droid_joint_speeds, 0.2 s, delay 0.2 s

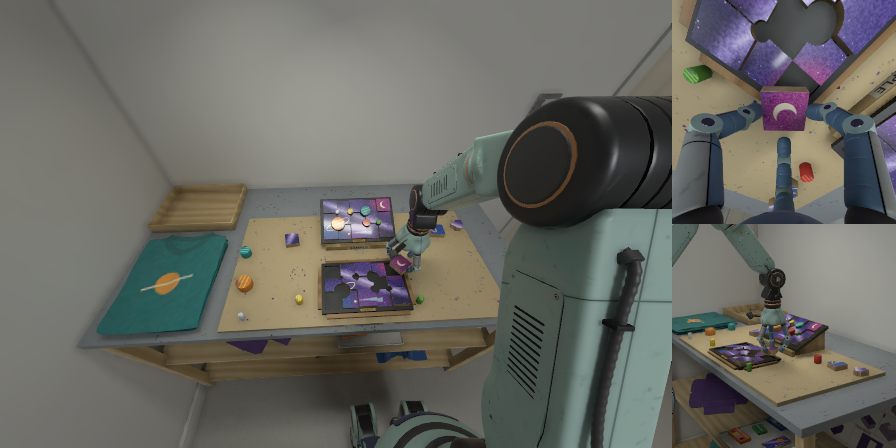R joints 5 23 111 1 38 -13, 440 -38 74, 0 0 -100, 99 13 0, 50, tips 0 -35 147, 30 19 147, -25 14 146. Torso joints 270. Base. Camera 52 205 678, 68 -4 -74, -6 -100 0

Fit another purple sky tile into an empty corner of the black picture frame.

[-0.06, 0.04, 0.06, 0.05, -0.11, 1.15, 0.75, 0.000, 0.000, 0.000, 0.000, 0.000, 0.000, 0.000, 0.000, 0.000, 0.000, 0.000, 0.000, 0.00]
